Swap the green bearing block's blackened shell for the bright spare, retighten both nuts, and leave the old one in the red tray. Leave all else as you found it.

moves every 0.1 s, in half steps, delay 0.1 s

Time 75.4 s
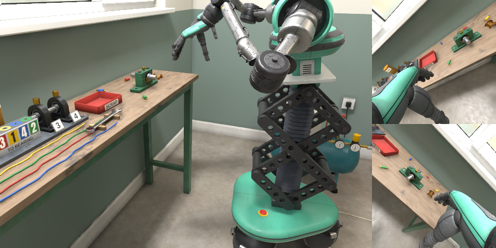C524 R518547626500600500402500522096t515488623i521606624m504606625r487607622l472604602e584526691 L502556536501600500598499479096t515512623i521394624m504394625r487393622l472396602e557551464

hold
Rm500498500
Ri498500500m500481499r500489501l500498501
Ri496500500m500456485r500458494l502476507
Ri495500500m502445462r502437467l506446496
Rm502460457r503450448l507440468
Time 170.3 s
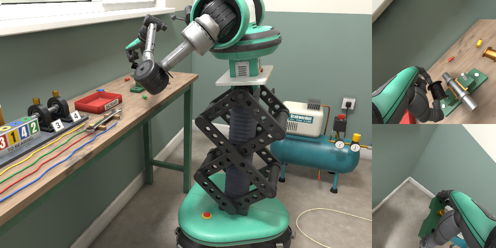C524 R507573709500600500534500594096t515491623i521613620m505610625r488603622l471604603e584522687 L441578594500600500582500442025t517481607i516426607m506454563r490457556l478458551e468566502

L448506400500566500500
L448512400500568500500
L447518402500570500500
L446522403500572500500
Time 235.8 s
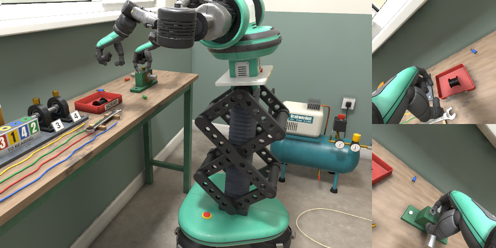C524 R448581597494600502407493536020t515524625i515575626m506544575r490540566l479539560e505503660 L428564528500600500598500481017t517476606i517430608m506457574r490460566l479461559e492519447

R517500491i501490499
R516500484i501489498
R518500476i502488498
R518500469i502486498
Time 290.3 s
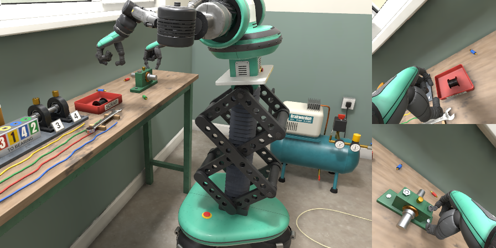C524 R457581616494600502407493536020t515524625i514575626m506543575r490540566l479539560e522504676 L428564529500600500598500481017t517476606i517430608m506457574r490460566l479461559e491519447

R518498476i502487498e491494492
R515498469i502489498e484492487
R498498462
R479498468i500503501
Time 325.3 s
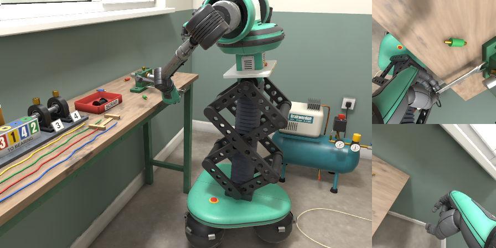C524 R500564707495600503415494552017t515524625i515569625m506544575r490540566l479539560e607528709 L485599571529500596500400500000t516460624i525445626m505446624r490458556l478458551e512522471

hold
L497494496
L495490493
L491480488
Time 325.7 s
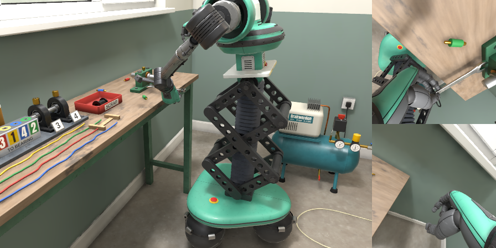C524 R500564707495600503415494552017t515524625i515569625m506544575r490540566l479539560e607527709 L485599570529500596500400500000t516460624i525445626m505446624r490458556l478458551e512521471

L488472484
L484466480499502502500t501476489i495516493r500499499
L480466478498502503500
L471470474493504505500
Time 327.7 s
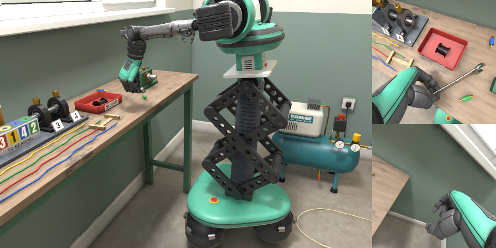C524 R500564707495600503415494552017t515524625i515569625m506544575r490540566l479539560e607528709 L448587536528585545574452546000t515460624i523445626m507446624r490457556l478458551e517518470

L479496463474522538500
L479496463475522536500
L480498461478522536500
L478500458485522531500
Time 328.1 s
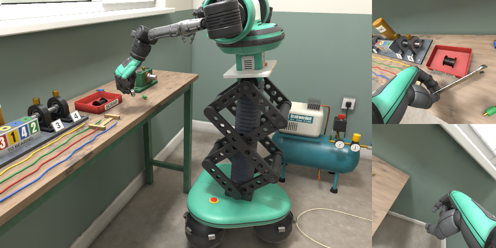C524 R500564707495600503415494552017t515524625i515569625m506544575r490540566l479539560e607528709 L443587528509597524591482538000t515460624i523445626m507446624r490457556l478458551e522516469

L478502453490522526500
L479502452494522522500
L480502450497524521500t501476489i497514494e541496500
L478502449500524521500
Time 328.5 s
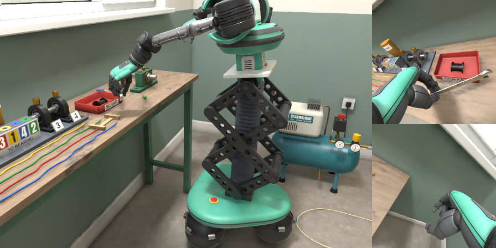C524 R500564707495600503415494552017t515524625i515569625m506544575r490540566l479539560e607528709 L438587517495598517597501523000t514460624i523446625m507445625r490457556l478458551e530513468

L479502447500524521500
L479502447500522521500
L478502449500522521500t504477490m498511495
L478502449498524520500
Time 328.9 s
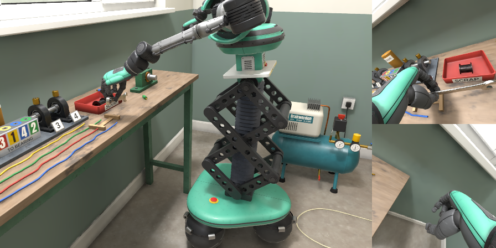C524 R500564707495600503415494552017t515524625i515569625m506544575r490540566l479539560e607528709 L433588506484597519599515505000t512460624i522447625m507443625r490457556l478458551e536511468

L478502449498524520500
L477502451500522521500t506477490i498512495m499513494
L478504453500520521500e444450514
L481508460500516521500
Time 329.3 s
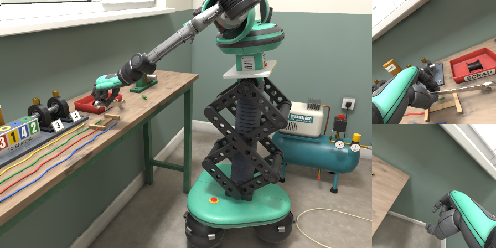C524 R500564707495600503415494552017t515524625i515569625m506544575r490540566l479539560e607528709 L428589496474594521595529488000t512460624i522447625m505444625r490457556l478458551e531502470

L487514465502512522500
L494518474504506521500
L497520480505502516500
L498516487502500513500t507476489m500513493
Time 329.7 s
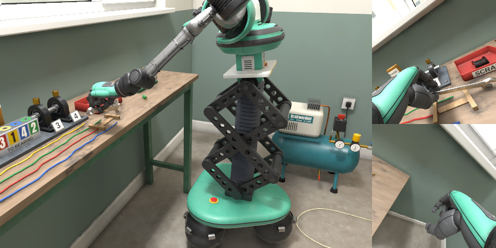C524 R500564707495600503415494552017t515524625i515569625m506544575r490540566l479539560e607528709 L425593489461589525588544481000t512460624i522447625m505444626r490457556l478458551e525504470

L498510492501500507500
hold
hold
L500498500499498502500
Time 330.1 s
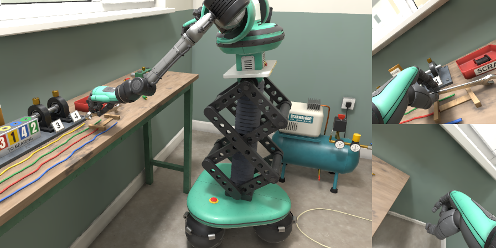C524 R500564707495600503415494552017t515524625i515569625m506544575r490540566l479539560e607528709 L425594488458587526586547481000t513460624i522447625m506444626r490457556l478458551e524505470

hold
L500500500500500500500
hold
Lt507476490
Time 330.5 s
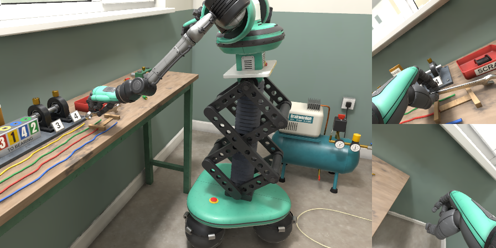C524 R500564707495600503415494552017t515524625i515569625m506544575r490540566l479539560e607528709 L425594488458587525586547482000t513460624i522447625m506444626r490457556l478458551e525506470

hold
L502502501
L504506500499500502500
L505512498500502504500
L505516498
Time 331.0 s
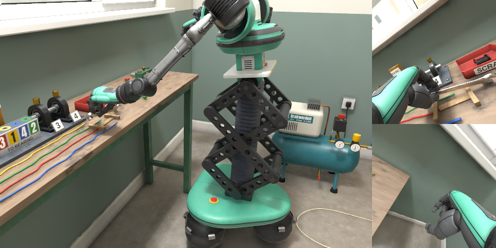C524 R500564707495600503415494552017t515524625i515569625m506544575r490540566l479539560e607528709 L425595488458587525586547482000t513460624i522447625m506444626r490457556l478458551e524506469

L507518499501502503500
L507518499501502503500
L503516499t507475489
L500516500
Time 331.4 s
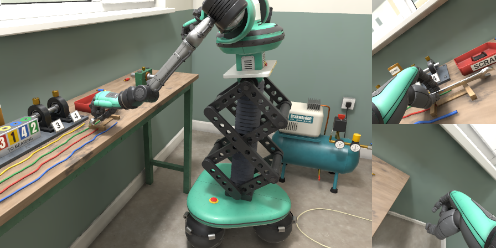C524 R500564707495600503415494552017t515524625i515569625m506544575r490540566l479539560e607528709 L427599488456586527585550481000t514461624i522446625m506445625r490457556l478458551e523508469

L500512500
L500510500
hold
hold
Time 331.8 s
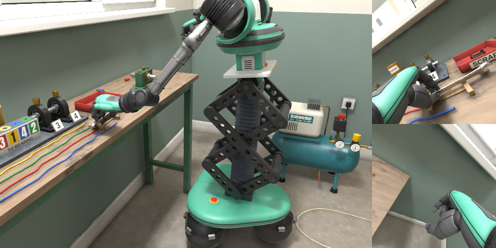C524 R500564707495600503415494552017t515524625i515569625m506544575r490540566l479539560e607527709 L427601488455585527584550481000t515461624i523446625m506446625r490457556l478458551e521509469

hold
L500502500t504481492i499510496m499508495
L500500500t501493498i500503499m500503499
L500498500t500501500i500499500m500499500
L503498499t500501500i499499500m500499500
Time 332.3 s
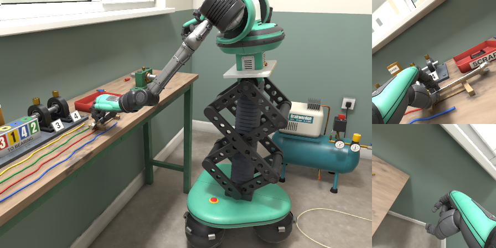C524 R500564707495600503415494552017t515524625i515569625m506544575r490540566l479539560e607528709 L427601488455585527584550480001t515461624i523446626m506445625r490457556l478458551e521509469

Lt500501500i499498500m500498500
L503498499t500501500i499498500m500498500
Lt500505500i500494500m500495500r500501501l500501501
Lt501512499i501489500m500490500r500501502l500500503
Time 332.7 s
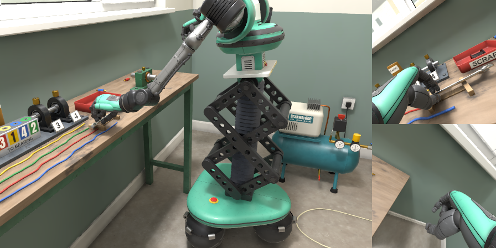C524 R500564707495600503415494552017t515524625i515569625m506544575r490540566l479539560e607528709 L427601487456586527584550480006t514464625i522443626m506442625r490457556l478458551e522509469

L503498499t501510500r500501505l500501504
Lt500506500r500501504l501502506
L503498499t500501500r500501506
Lr500501505l501500502
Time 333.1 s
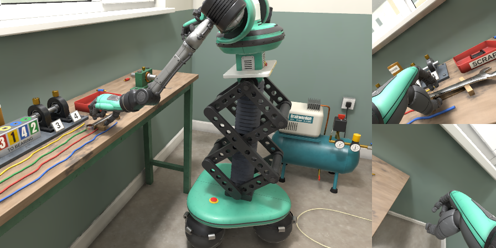C524 R500564707495600503415494552017t515524625i515569625m506544575r490540566l479539560e607528709 L427600487456586527584550480026t515474625i523433626m506433625r490459560l478460555e522508469

L500498500r500501504l500500502
L500498500r500500502
Lr500500501
Lr500500501l501501501
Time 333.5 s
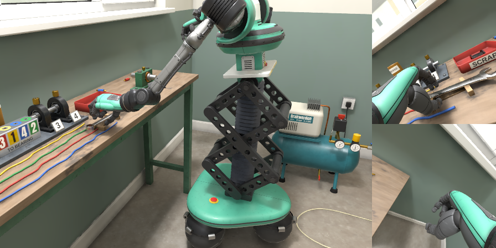C524 R500564707495600503415494552017t515524625i515569625m506544575r490540566l479539560e607528709 L428600487456586527584550480026t515474624i523432626m506433625r490460566l478461559e522508469

Lt500503500i500498500m500497500
L500494500499500497500t500505500i500495500m500495500
L500488500498500492500t500505500
L502480501496500486500
L506476506492500482500m500499500
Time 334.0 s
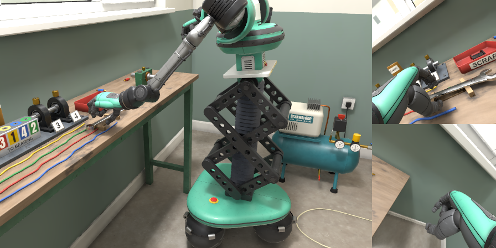C524 R500564707495600503415494552017t515524625i515569625m506544575r490540566l479539560e607528709 L428599487459588526586546480035t515478624i523428626m506428625r490460566l479461560e523507469

L513478514488500477500
L518486521485500473500
L520492525482498471500
L522494526480498470500
